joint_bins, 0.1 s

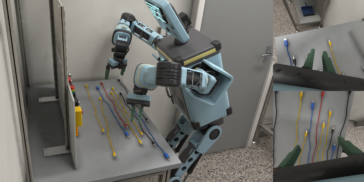R joints 145 47 -118 131 -85 86 -37, 391 -245 169, 11 -23 -97, -90 -43 0, 110. L joints 139 32 -121 134 -97 101 -19, 390 248 150, 27 58 -77, 91 -42 0, 23. Torso joints 441. Base. Camera 734 1306 848, -27 -86 -44, -96 27 7

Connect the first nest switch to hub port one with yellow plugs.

127 129 125 124 125 130 126 255 125 123 129 120 130 128 129 54 128 128 128 128
